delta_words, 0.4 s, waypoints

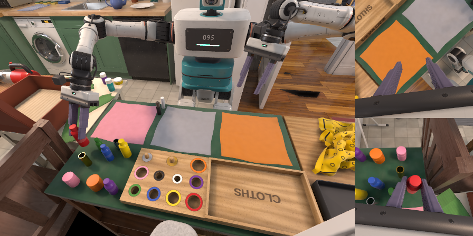R -389 447 387, -23 82 -52, -92 -1 40, 35. L 260 375 537, -25 94 -23, -68 0 73, 62. Base. Camera 553, -3 70 71, 100 5 0

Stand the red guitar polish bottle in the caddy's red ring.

R right 23 up 71 near 11 ccw 2 close 9 L right 0 B500500500
